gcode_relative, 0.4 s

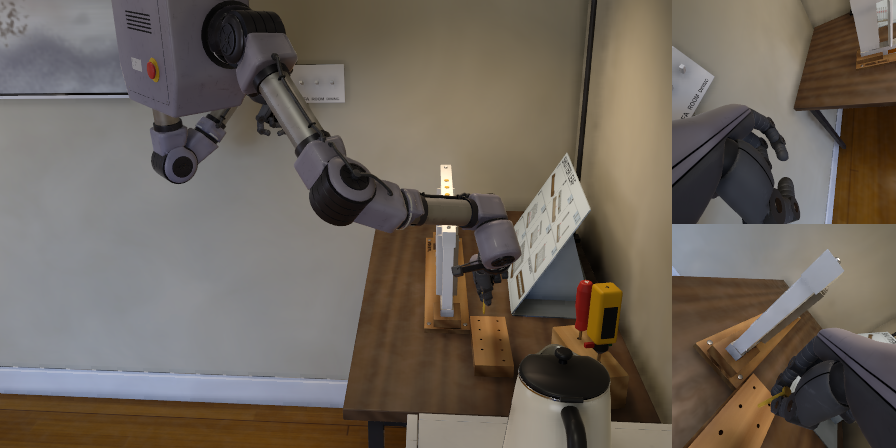R 400 -491 110, 22 2 -98, 52 84 14, 0, tips 14 39 124, 21 53 125, 5 44 65, -12 41 58, -27 39 53. L 370 286 306, -12 5 -99, -99 0 12, 9, tips 15 -29 108, 22 -63 109, 5 -43 74, -11 -40 66, -27 -37 60. Base. Camera -661 -1457 853, 54 76 -37, 81 -59 -3

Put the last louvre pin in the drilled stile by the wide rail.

T1 G91 G1 X65.1 Y68.4 Z47.1 A2.7 B-2.1 C7.4 S0.6
T2 G91 G1 X0.0 Y0.0 Z0.0 A0.0 B0.0 C0.0 S9.1
